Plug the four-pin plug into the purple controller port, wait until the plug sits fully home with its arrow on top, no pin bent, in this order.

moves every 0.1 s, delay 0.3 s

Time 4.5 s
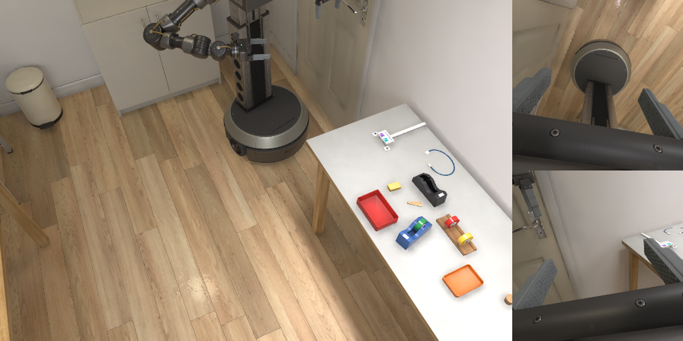C553 R496829656599507510510490401110e370824679 L566828715500600500421500439110e596713748

hold
B501500498
B505500494
B509500486
B514500479
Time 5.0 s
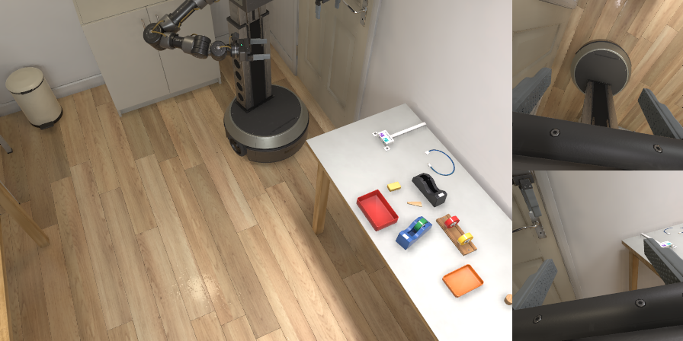C553 R496829656599507510510490401110e370824679 L566828715500600500421500439110e596714748

B519499472
B525499466
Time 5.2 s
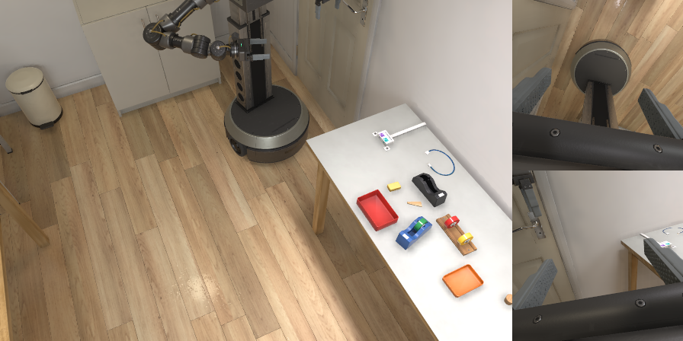C553 R496829655599507509509490401110e370824679 L566828714500600500420500440110e596714747

B529499459
R499500499 B533499454
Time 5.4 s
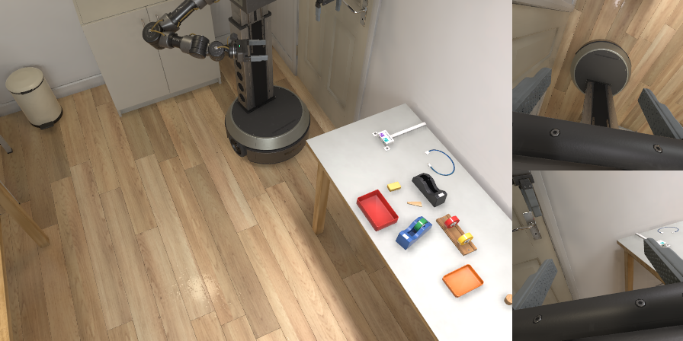C553 R494829652600507505506490401110e369824680 L566828709500600500418500442110e597713742

B536498447
L499500499 B540498441
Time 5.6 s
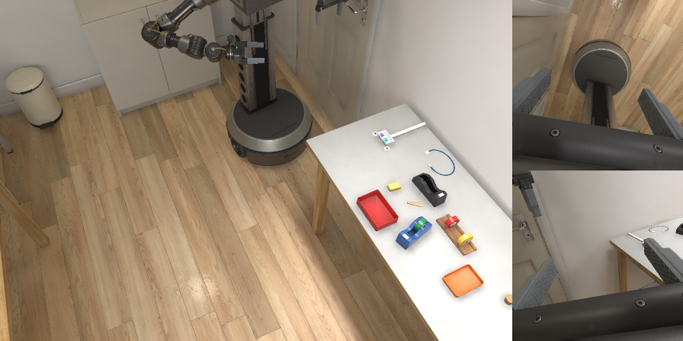C553 R491829648600507500501490400110e368824682 L566828700500600500415500447110e599713732

B544497436
B548497433
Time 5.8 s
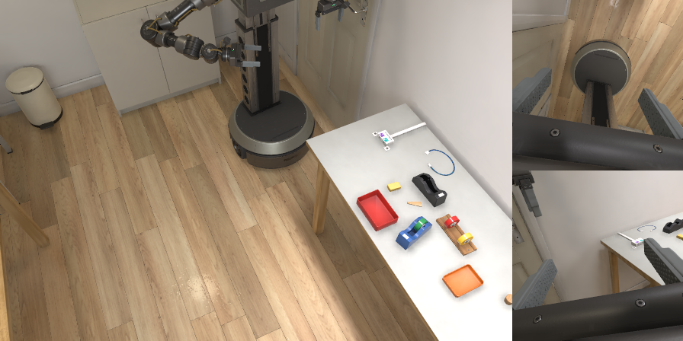C553 R486829642600507493494490401110e367824685 L565828689500600500412500453110e600713720

B551497428
B554496425
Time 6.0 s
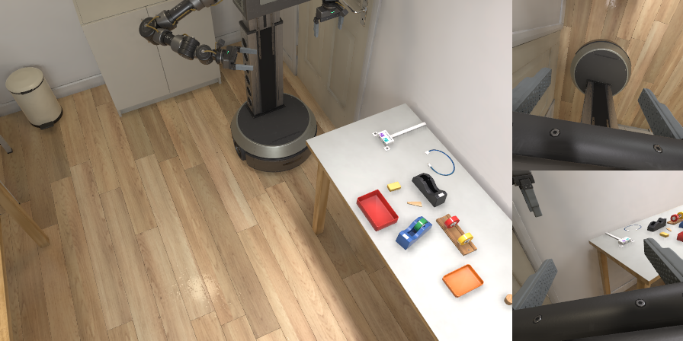C553 R480829636599507485485490402110e364824689 L563828676500600500408500461110e600714704

B557496419
B557496418
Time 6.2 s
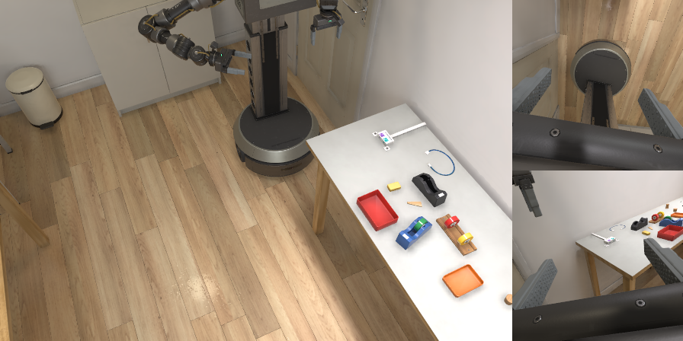C553 R472829629597507475475490404110e363824693 L558828660500600500405500470110e598714685

B559495416
R499500501 B561495411
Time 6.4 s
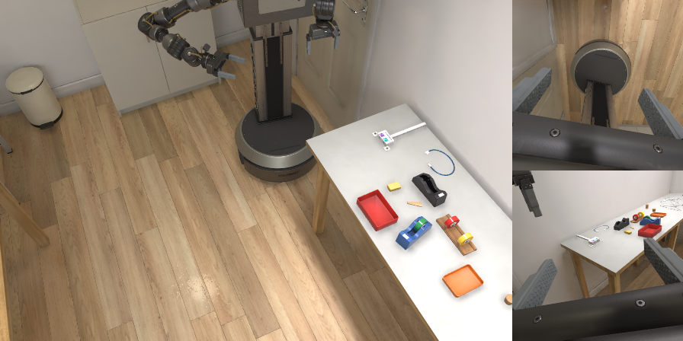C553 R463829622593507464465490407110e361824698 L552828643500600500402500481110e595714664

B562495413
L499500499 B562495413
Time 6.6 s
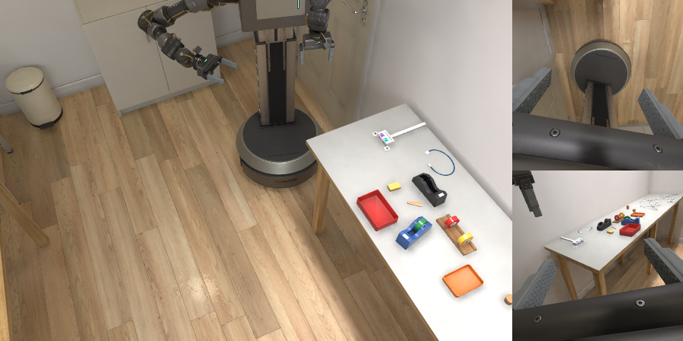C553 R452829616588507453454490412110e361824703 L543828626500600500400500493110e589714643

B563494410
B562494411
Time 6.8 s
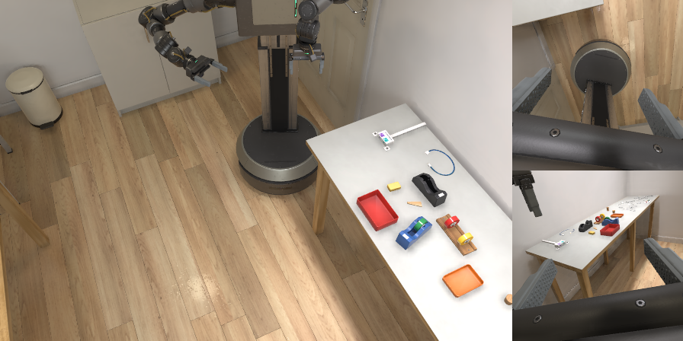C553 R440829611581507442443490418110e360824710 L532828610500600500400500506110e579714620

B562495413
B560495416
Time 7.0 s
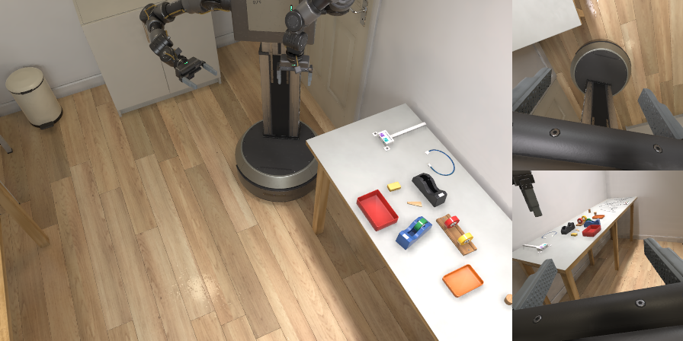C553 R427829608573507432433490426110e361824716 L518828594500600500402500519110e566714599

R500500501 B559495417
B557495419
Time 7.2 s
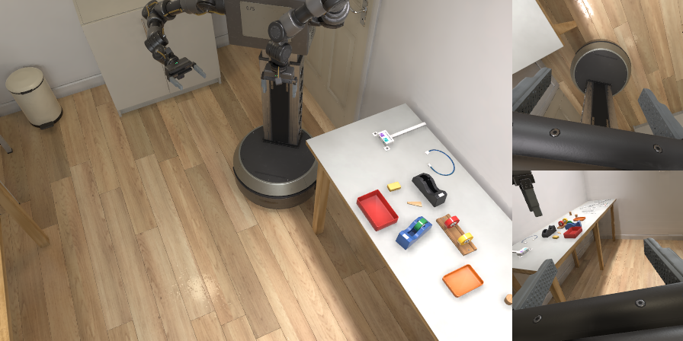C553 R414829606564507423424490436110e362824722 L502828581500600500405500531110e550714579

B555495422
B552496426
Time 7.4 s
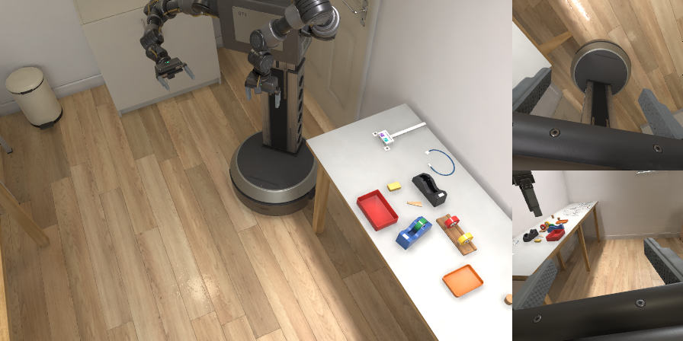C553 R401829606554507416417490446110e364824727 L485829570500600500410500543110e533714563

B550496431
B547496435
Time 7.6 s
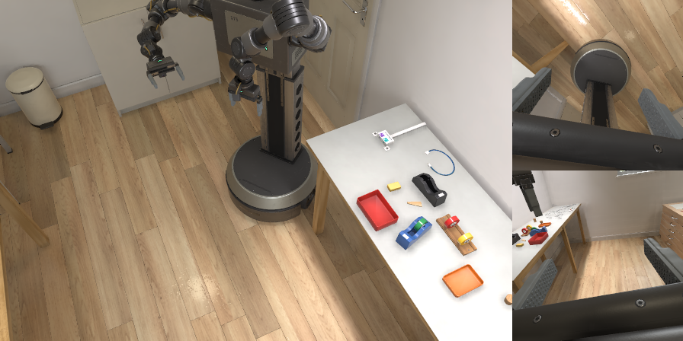C553 R389829608544507410411490456110e367824732 L469828562500600500415500553110e515714549

B542497439
B539497446
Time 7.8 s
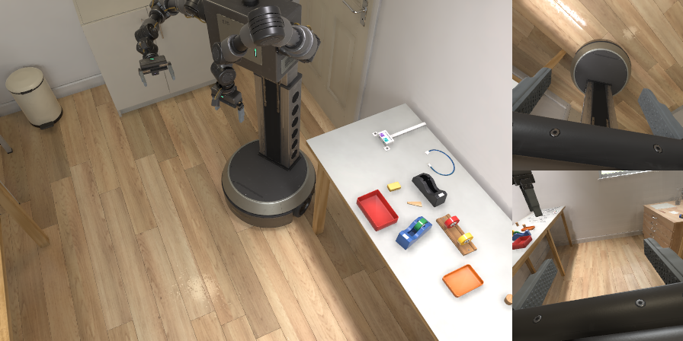C553 R378829610534507406407490466110e370824737 L453828556500600500421500562110e497714538

R501499501 B535497452
B531498458
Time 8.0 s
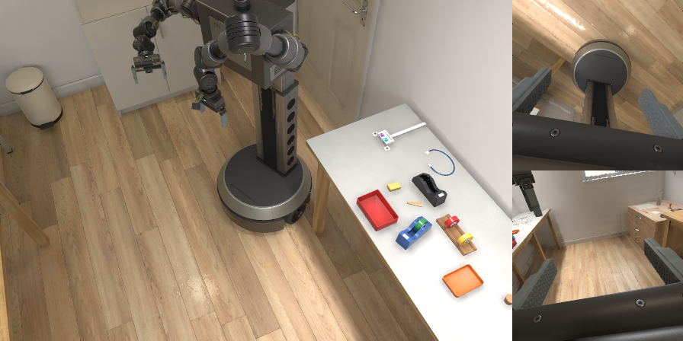C553 R369829613524507403404490475110e373824741 L438829553500600500428500569110e479714530

R500500499 B526498467
B522498473
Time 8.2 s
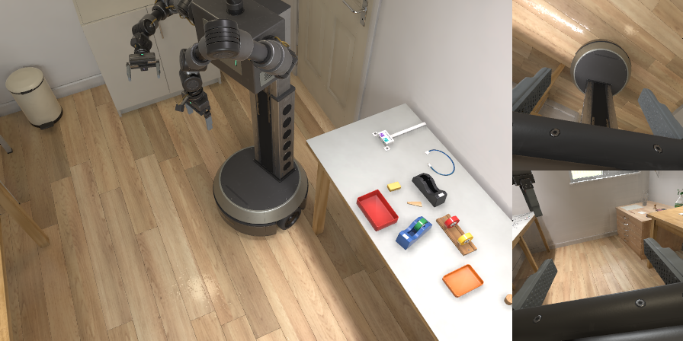C553 R362829617517507402402490483110e376824743 L425828551500600500434500575110e464714525

B517499478
L502500500 B512499486
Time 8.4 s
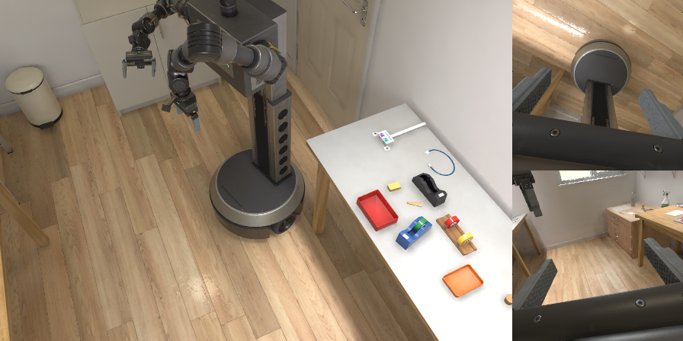C553 R356829620510507401401490489110e379824746 L415828550500600500438500579110e451714521

R502499500 B507499491
hold
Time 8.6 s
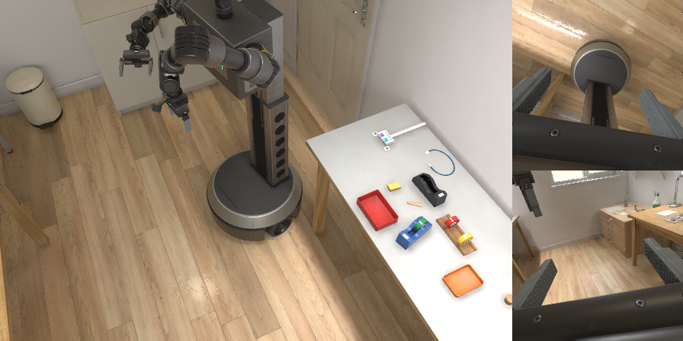C553 R352829622506507400401490493110e380824747 L408828550500600500442500581110e442714519

L502499500
hold
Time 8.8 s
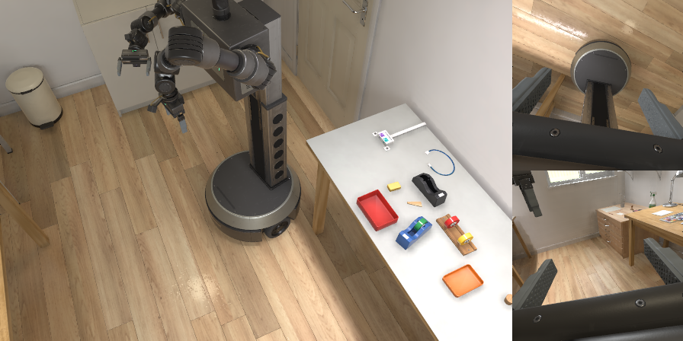C553 R350829623504507400401490495110e380824747 L405829550500600500443500582110e437714518

hold
hold
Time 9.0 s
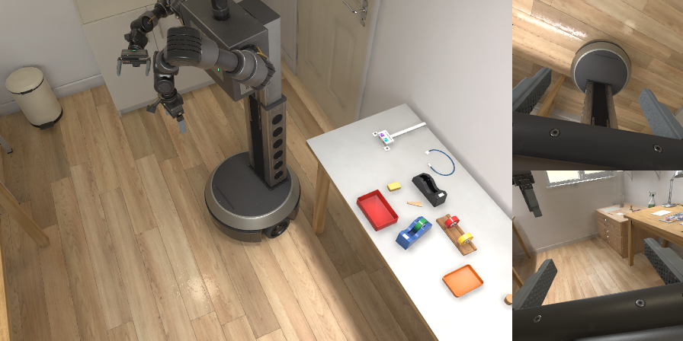C553 R350829622504507400401490495110e380824747 L405829549500600500443500582110e436714518

hold
hold
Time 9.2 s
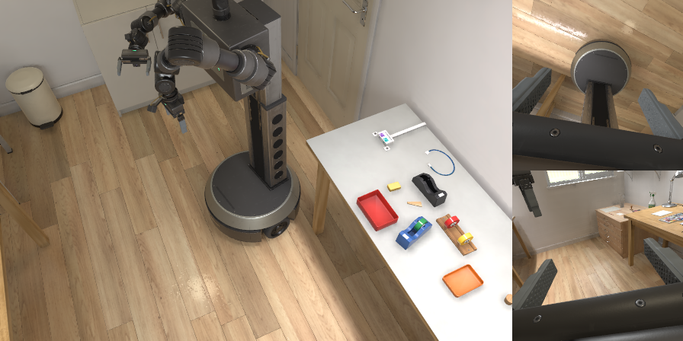C553 R350829623504507400401490495110e380824747 L406828550500600500443500582110e437713518

hold
B500500500
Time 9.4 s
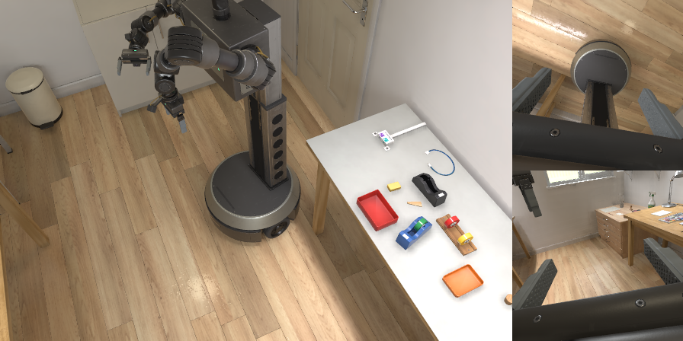C553 R350829623504507400401490495110e380824747 L405828550500600500443500583110e437713518

B501500501
B503500505
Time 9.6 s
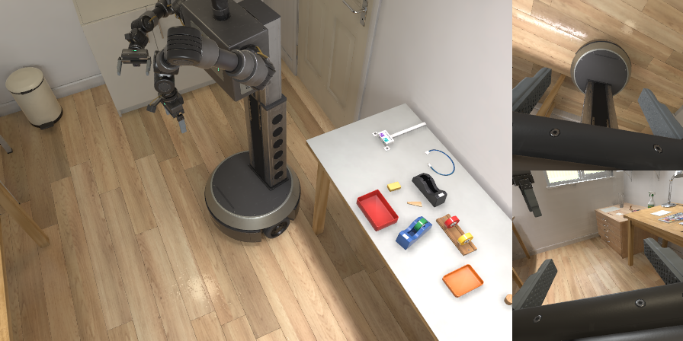C553 R350829623504507400401490495110e381824747 L405828550500600500444500583110e436713518

B505500510
B508500516
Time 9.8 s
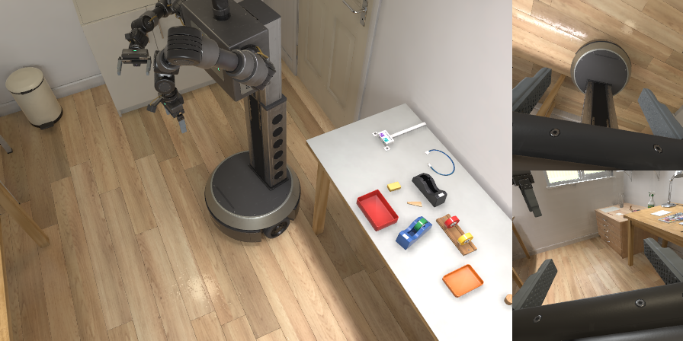C553 R350829623504507400401490495110e381824747 L405828550500600500444500583110e436713518

B511500522
B514500527
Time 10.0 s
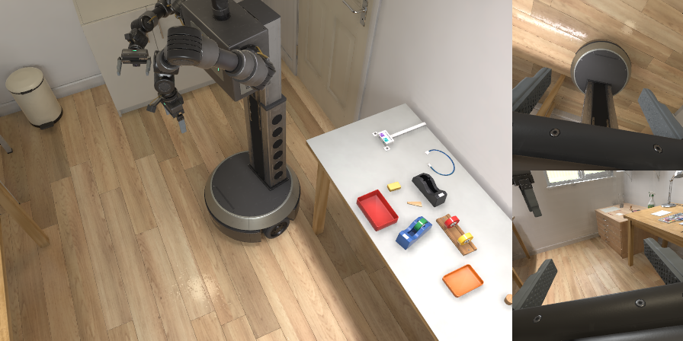C553 R350829622504507400401490495110e380824747 L405828549500600500443500582110e436713518

B517501533
L500500499 B520501538
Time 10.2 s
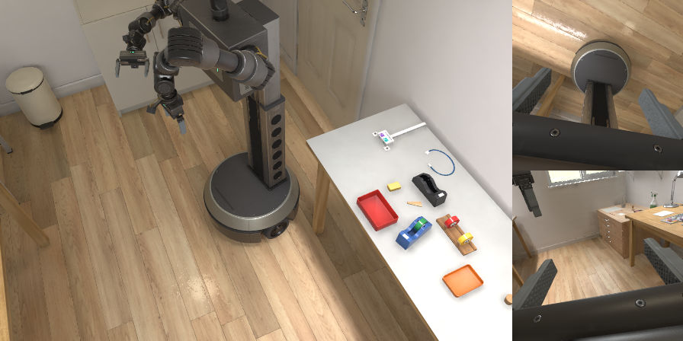C553 R348829619506507400401490493110e377824745 L405828547500600500442500581110e437713516

R500500498 B522501543
R500500498 B525501547
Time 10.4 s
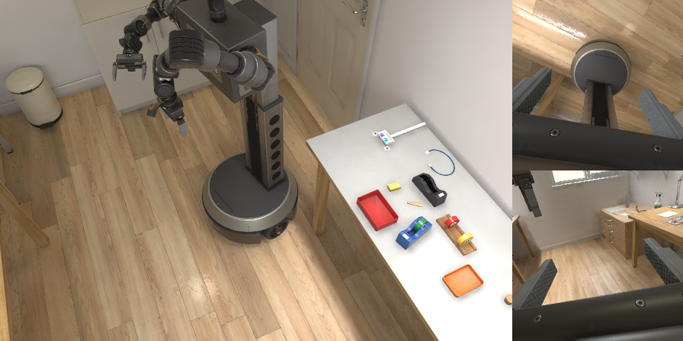C553 R346829614510507401401490490110e371824740 L405828544500600500439500579110e438713514

B527502552
L501500499 B530502558
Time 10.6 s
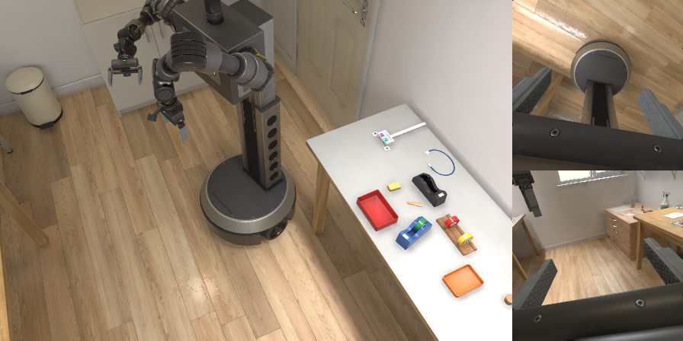C553 R343829605514507401402490485110e363824734 L406828538500600500435500576110e440713511

B532503562
B535503564
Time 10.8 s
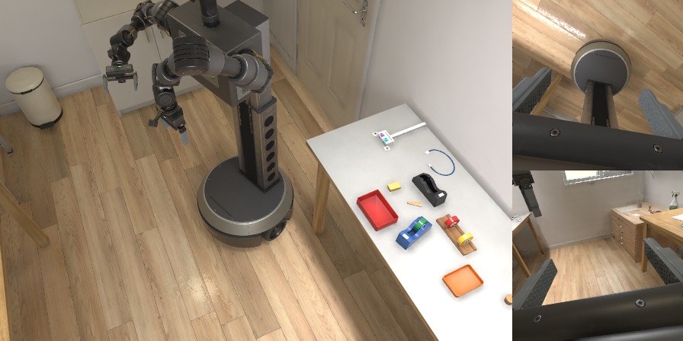C553 R341829595520507402403490479110e353824725 L407828532500600500431500572110e442713507

B537503567
B539504569
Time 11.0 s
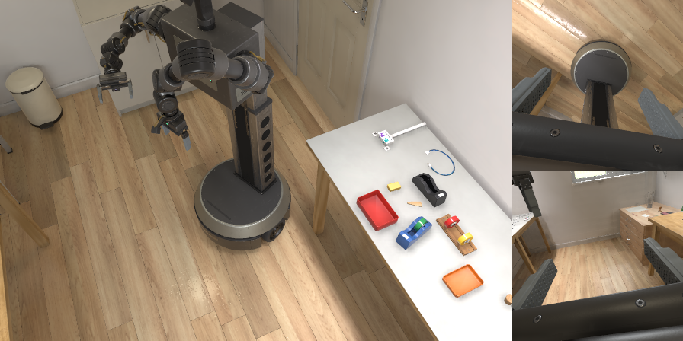C553 R338829582528507404405490472110e341824713 L409828524500600500426500567110e446713502

B541504574
R501500498 B543504574
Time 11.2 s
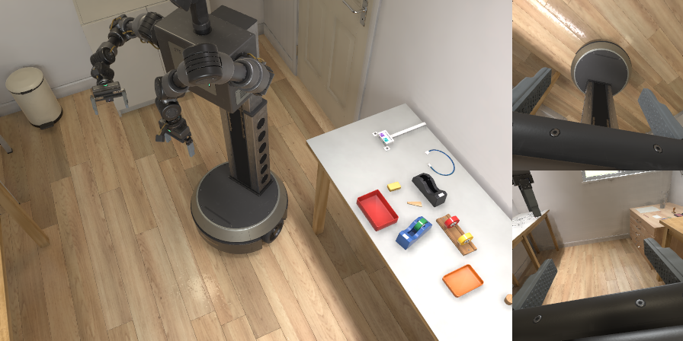C553 R337829567536507407407490463110e328824698 L413828515500600500420500560110e451713496

B544504575
B546505578
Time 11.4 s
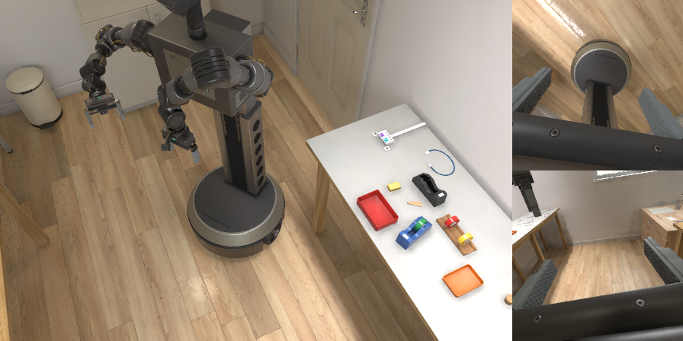C553 R337829549545507411412490454110e316824680 L418828506500600500414500551110e458713491

B548505580
B549505580
